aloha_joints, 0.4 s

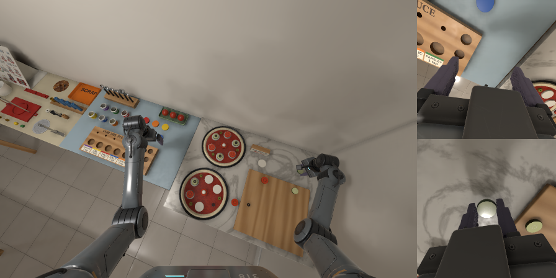R joints 7 13 38 64 -26 -77 60, 382 -539 882, 0 0 -100, -96 -28 0, 35. L joints 14 2 6 84 3 -98 -9, 510 303 1007, 0 0 -100, 0 -100 0, 94. Torso joints 754. Base. Head 0 68. Camera 217 0 1782, 37 0 -93, 0 -100 0
[0.239, 0.032, 0.103, 1.472, 0.047, -1.714, -0.154, 1.00, 0.124, 0.230, 0.664, 1.123, -0.462, -1.338, 1.048, 0.37, 0.754, 0.000, 0.000, 0.000, 0.000, 1.188]

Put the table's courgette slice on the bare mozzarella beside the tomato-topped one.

[0.239, 0.032, 0.103, 1.472, 0.047, -1.713, -0.154, 1.00, -0.061, 0.033, 0.591, 1.489, -0.466, -1.444, 1.111, 0.37, 0.754, 0.000, 0.000, 0.000, 0.000, 1.187]
